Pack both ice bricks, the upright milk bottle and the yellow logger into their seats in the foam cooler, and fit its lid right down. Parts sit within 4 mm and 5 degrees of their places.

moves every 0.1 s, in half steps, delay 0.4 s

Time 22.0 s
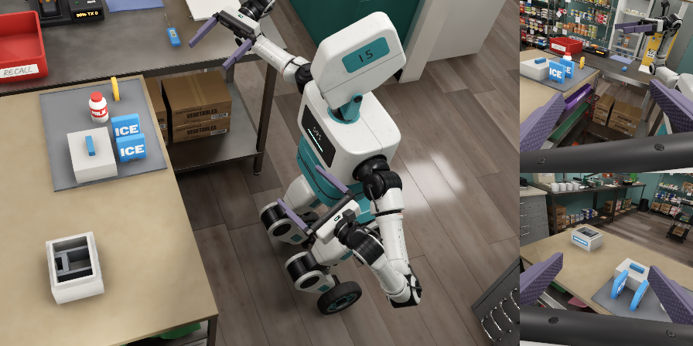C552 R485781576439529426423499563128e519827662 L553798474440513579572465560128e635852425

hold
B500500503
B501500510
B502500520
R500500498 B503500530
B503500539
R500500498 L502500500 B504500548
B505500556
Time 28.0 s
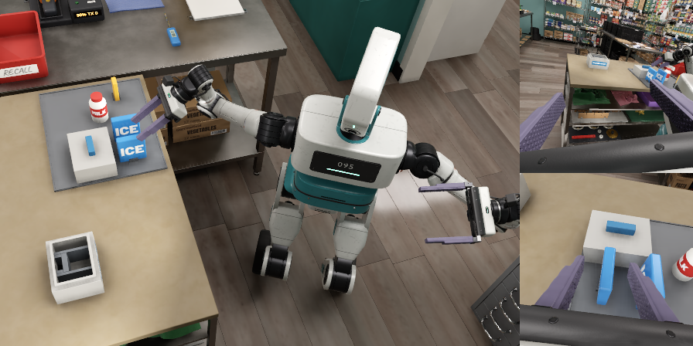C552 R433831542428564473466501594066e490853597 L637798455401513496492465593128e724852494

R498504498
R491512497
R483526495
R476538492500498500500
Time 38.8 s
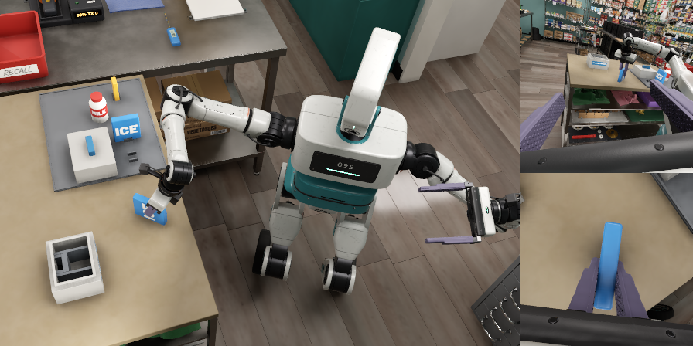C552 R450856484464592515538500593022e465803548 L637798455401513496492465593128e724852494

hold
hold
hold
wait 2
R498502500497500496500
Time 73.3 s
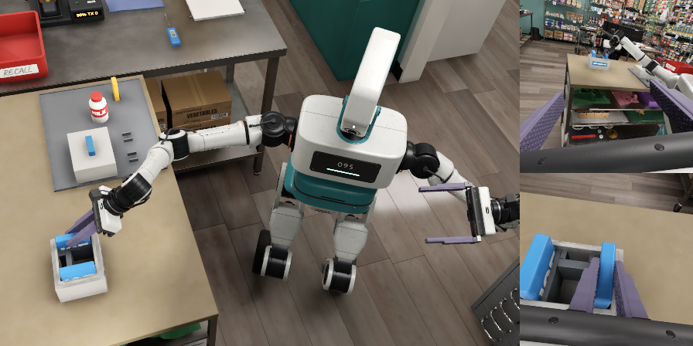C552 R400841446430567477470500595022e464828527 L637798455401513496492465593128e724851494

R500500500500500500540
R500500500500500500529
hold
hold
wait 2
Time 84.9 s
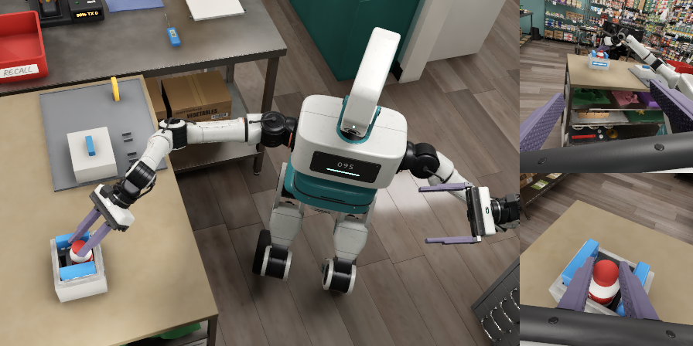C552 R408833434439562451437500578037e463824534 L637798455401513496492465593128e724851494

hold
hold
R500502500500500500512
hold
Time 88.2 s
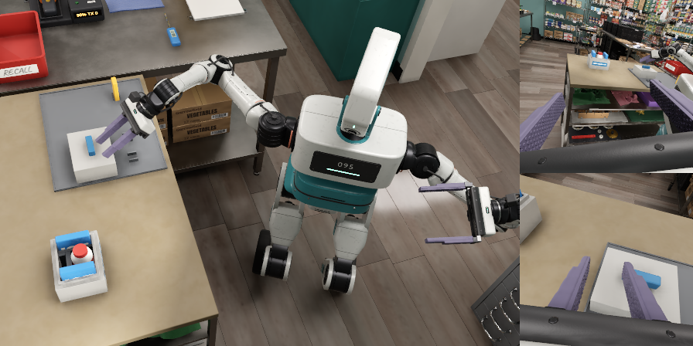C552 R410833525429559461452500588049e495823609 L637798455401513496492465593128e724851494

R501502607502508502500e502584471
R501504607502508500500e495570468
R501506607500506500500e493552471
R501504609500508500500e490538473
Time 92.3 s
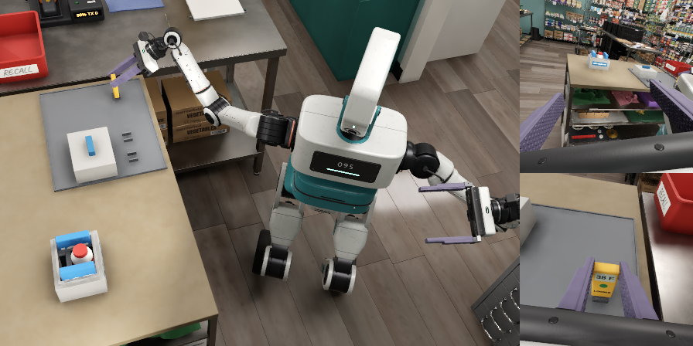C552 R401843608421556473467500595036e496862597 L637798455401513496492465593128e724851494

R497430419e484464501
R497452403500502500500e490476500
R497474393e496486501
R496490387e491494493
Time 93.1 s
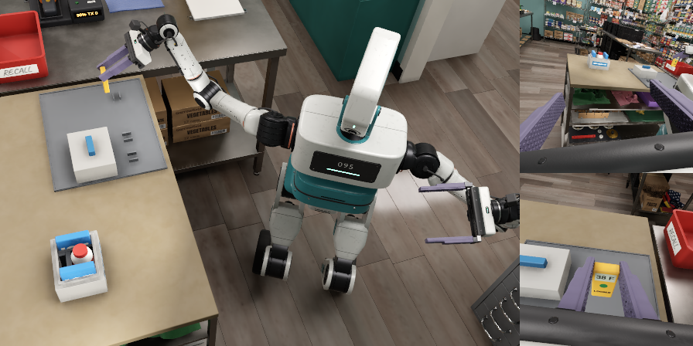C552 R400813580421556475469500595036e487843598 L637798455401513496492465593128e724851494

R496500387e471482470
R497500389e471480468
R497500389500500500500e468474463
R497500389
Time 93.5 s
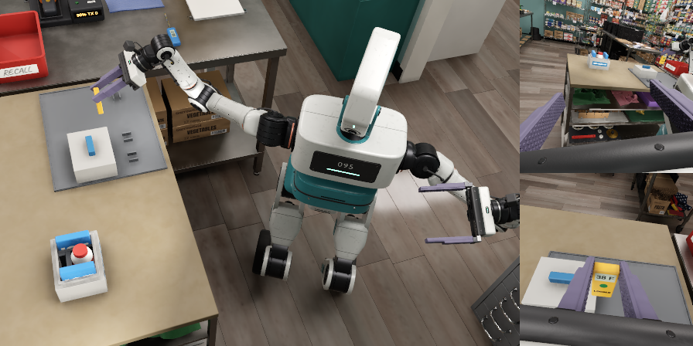C552 R399813556421556474469500595036e482842594 L637798455401513496492465593128e724851494

R496500387
R497500389
R497500389
R499500389
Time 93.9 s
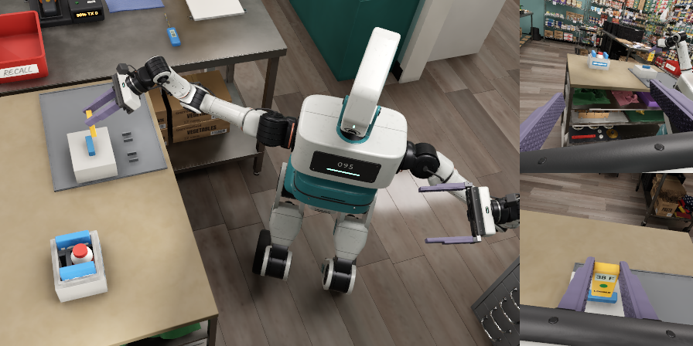C552 R399813531421556474469500595036e476838587 L637798455401513496492465593128e724851494

R497498389
R497498389500500502500
R497500389
R497500389
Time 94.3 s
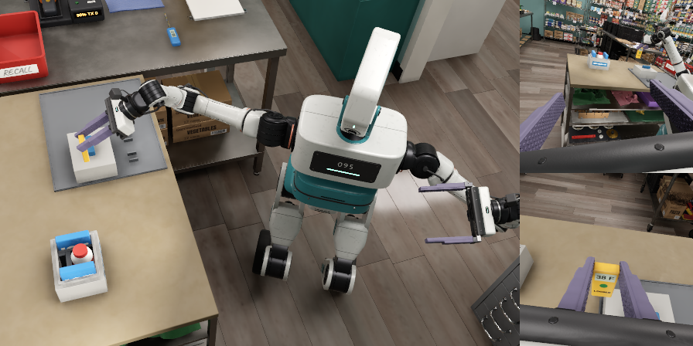C552 R398814507422556474469500595036e469829577 L637798455401513496492465593128e724851494

R497500389
R499500389e498468411
R499498389
R497494389
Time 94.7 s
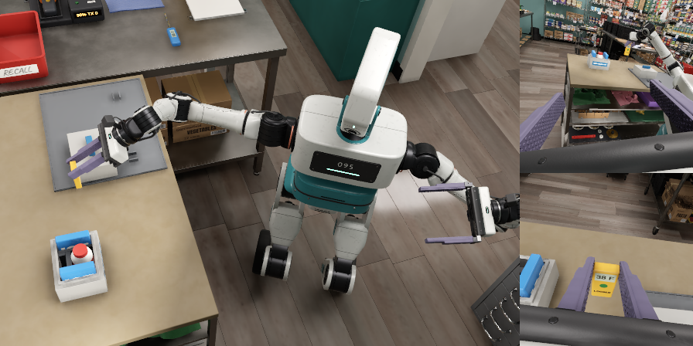C552 R397814483421556475469499595036e463822561 L637798455401513496492465593128e724851494

R497500389500500500500
R497502391
R498502397
R498504423498500502500
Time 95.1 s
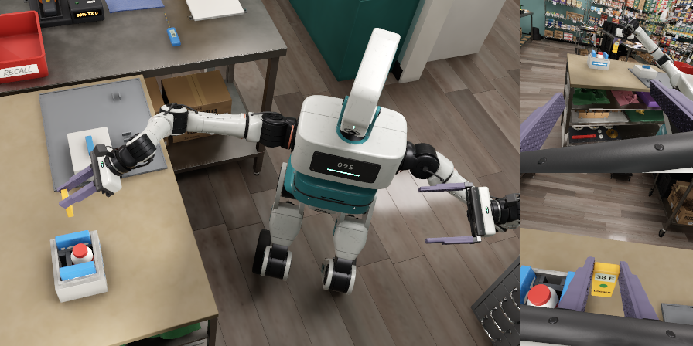C552 R396813458421556475469499595036e463815541 L637798455401513496492465593128e724852494

R498506452
R497504478
hold
hold
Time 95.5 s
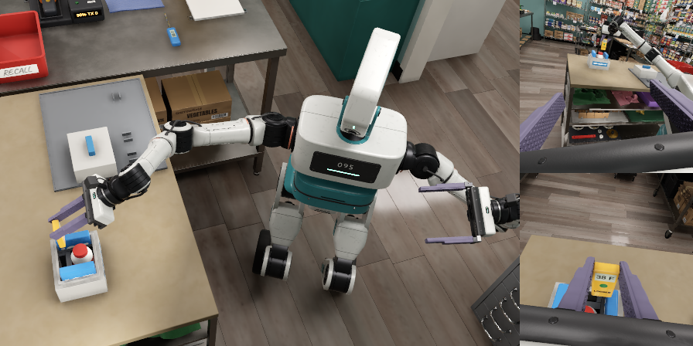C552 R396814435421557476470499595036e468810519 L637798455401513496492465593128e725851494

hold
hold
R500520502
R500538502498500500500
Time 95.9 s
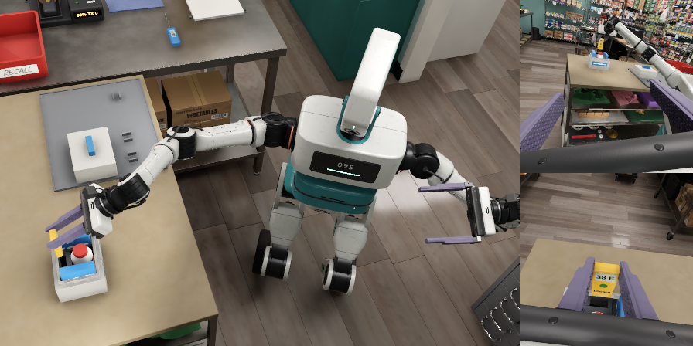C552 R395815431421556475470500595036e471809513 L637798455401513496492465593128e724851494

R498548500
R500544500
R500534500
R500524500
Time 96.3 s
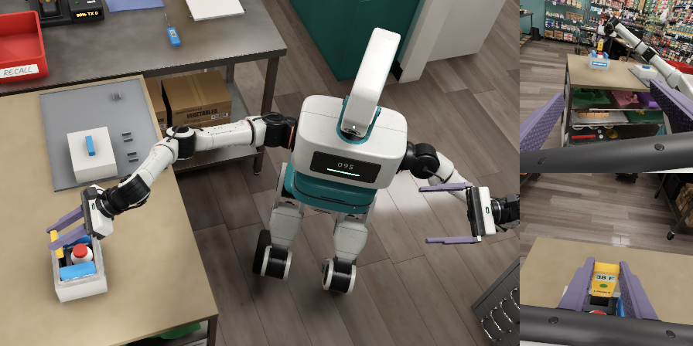C552 R396818431421556475470500595036e470809513 L637798455401513496492465593128e724851494

R496518499
R493514497
R496514499
R498518498500500502500
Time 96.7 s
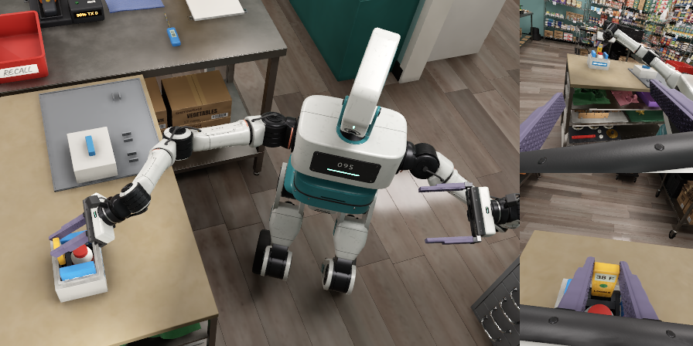C552 R395826431421555475470500595036e468814517 L637798455401513496492465593128e725851494

R498524500
R500530500
R500538502
R500540502
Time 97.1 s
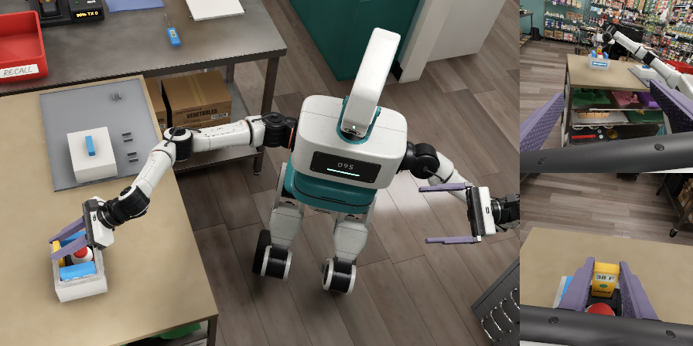C552 R395830431421556475470500595036e468815517 L637798455401513496492465593128e724851494

R500528500
R500516500e499498504
hold
hold
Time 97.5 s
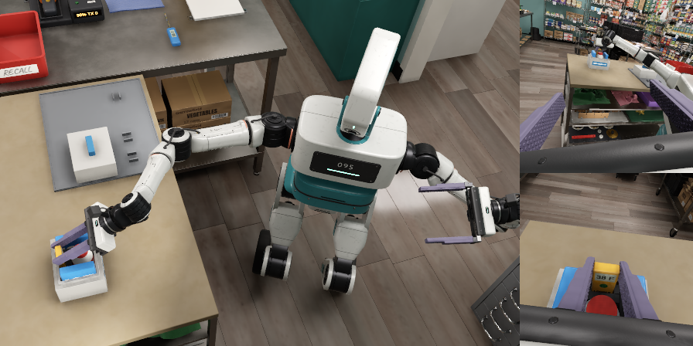C552 R395837431421555475470500595036e467818518 L637798455401513496492465593128e724851494

hold
R500502500500500500513
hold
hold
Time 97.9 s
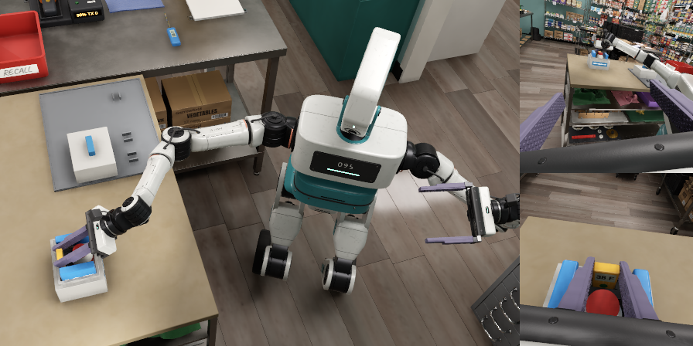C552 R395840431420555475470500595036e467818520 L637798455401513496492465593128e724851494

hold
hold
R500500500
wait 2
R500484500
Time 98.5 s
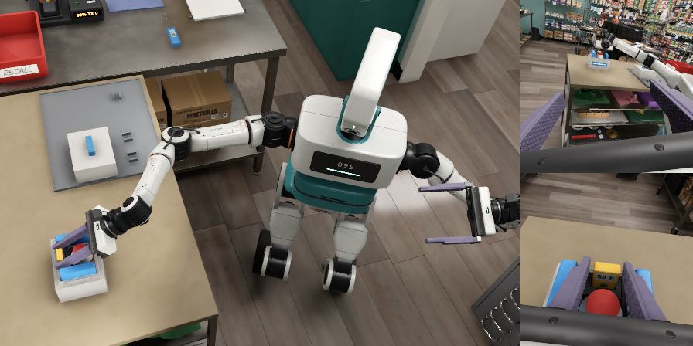C552 R395840431421555475470500595048e466818520 L637798455401513496492465593128e724852494

R500466502
R502440510
R503430522500498498500
R506434550
R506448578502500498500
R505472598502500498500
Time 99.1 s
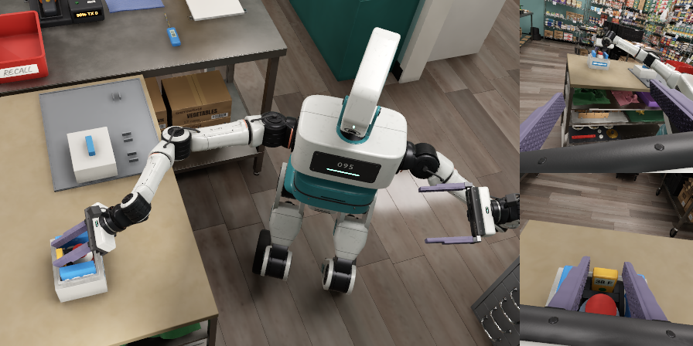C552 R395835432421555475470500595049e467817519 L637798455401513496492465593128e724851494

R508492604
R509508606502500498500
R507514606
R507518606502500498500
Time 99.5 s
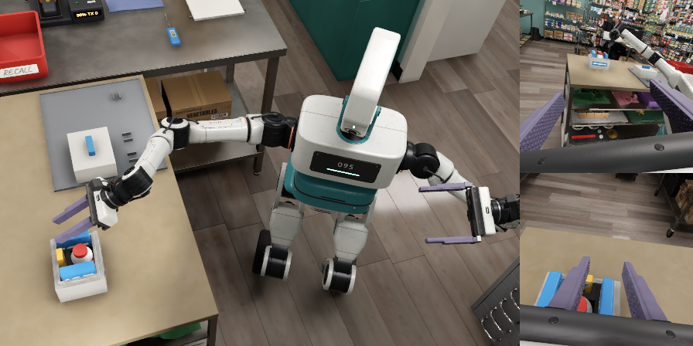C552 R396822444422556474469500595049e465814526 L637798455401513496492465593128e724851494

R509518606
R511518606502500498500
R509518606501498496500e524530591
R508518604e530536586
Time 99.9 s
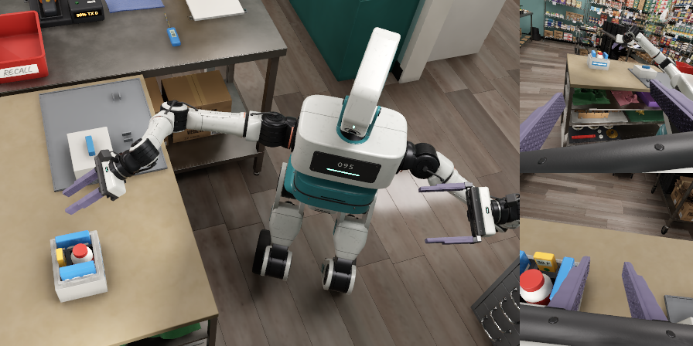C552 R398823467422557474468500595049e462819548 L637798455401513496492465593128e724851494

R508518604e532534578
R508518604502500498500e538534575
R509518606
R508514604
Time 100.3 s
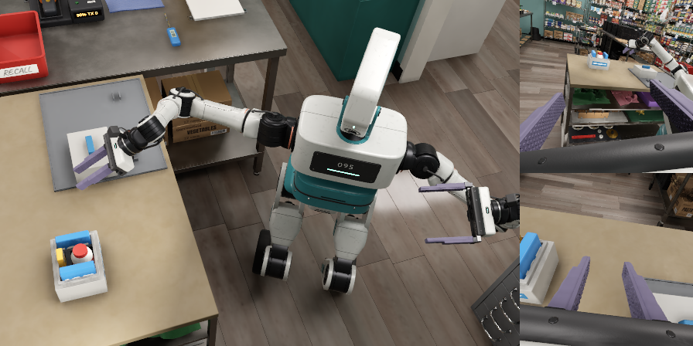C552 R400827490423558473467500594049e466825569 L637798455401513496492465593128e724852494

R508516604502500498500e552536563
R508514602e551536551
R509516594501500496500e550530547
R505512572e538522533
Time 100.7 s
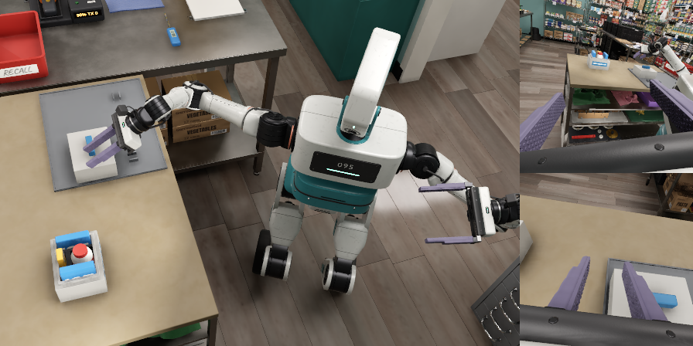C552 R402830513424559473467500594049e474833586 L637798455401513496492465593128e724851494

R503506544
R501502520500500500500
hold
hold
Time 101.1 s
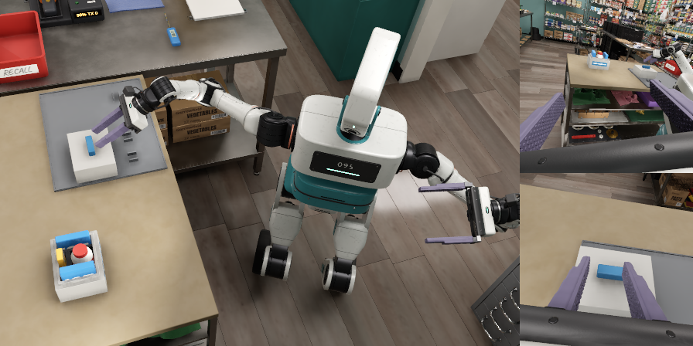C552 R404833532424560473466500594049e486841599 L637798455401513496492465593128e724852494

hold
hold
R494508499500500500540
R487516496500500500540
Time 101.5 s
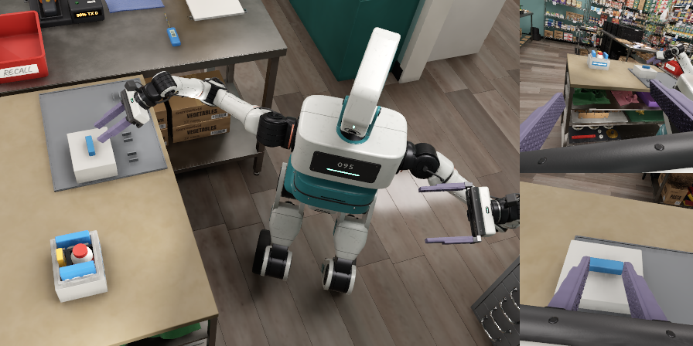C552 R404834538425560473466500594049e489843601 L637798455401513496492465593128e724851494

R483522495500500500540
R479526493500500500540
R472534490500500500531
R468540489
R472534490
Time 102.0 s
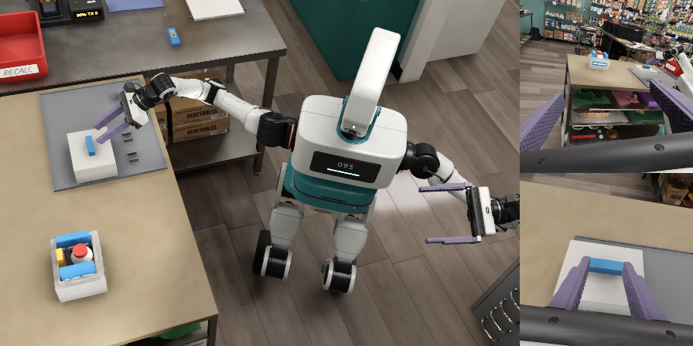C552 R403836537425560473466500594049e489843601 L637798455401513496492465593128e724851494

R481524493e494508491
R491512495
hold
hold
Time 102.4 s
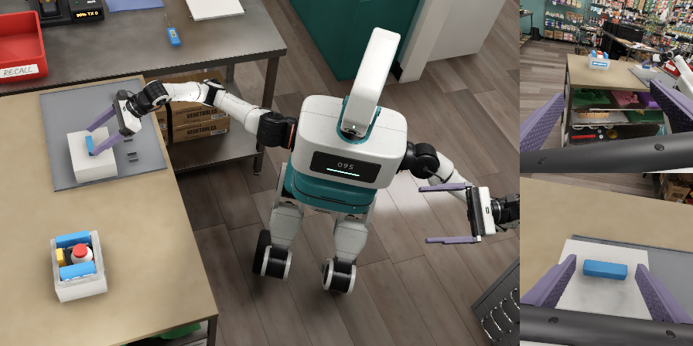C552 R397843535425560473466500594089e489843601 L637798455401513496492465593128e724851494

hold
hold
hold
R500500500500500500469
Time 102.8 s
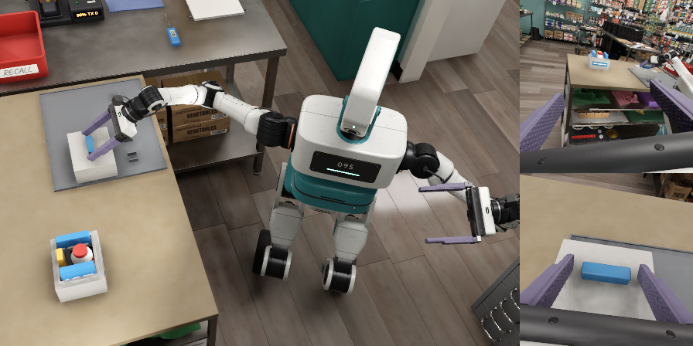C552 R394846534425560473466500594096e488845600 L637798455401513496492465593128e724851494

hold
hold
hold
hold
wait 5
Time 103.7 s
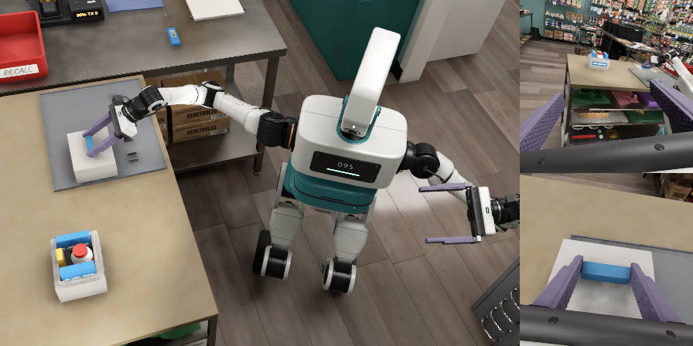C552 R394846534425560473466500594070e488845600 L637798455401513496492465593128e724851494

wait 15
R500484500
R500466500
R499440496
R501420492e463468471
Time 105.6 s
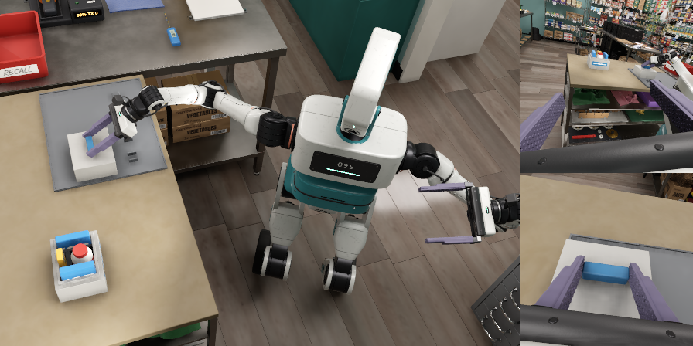C552 R394846534425560473466500594066e488845600 L637798455401513496492465593128e724851494

R503406479500502500500e453462459
R504404463e447454448
R505414441e445452436
R506428422
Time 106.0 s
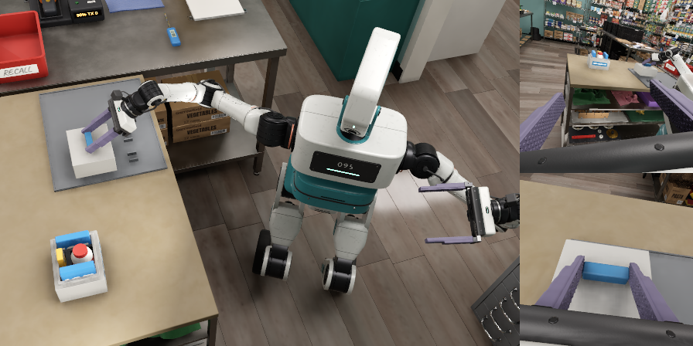C552 R394839534425560473466500594066e486842598 L637798455401513496492465593128e724851494

R508450408500502502500
R510472399
R510488393
R509496391500502500500
